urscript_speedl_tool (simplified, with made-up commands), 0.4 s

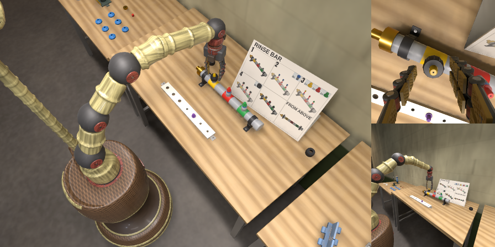R 61 1074 877, 0 100 0, 90 0 -44, 56. Base. Camera 1208, -6 87 49, 100 7 0

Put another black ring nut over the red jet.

speedl(in_tool([0.157, -0.079, -0.030, 0.00, 0.01, -0.69]), a=5)
rq_move(148)
set_base([0.000, 0.000, 0.000])
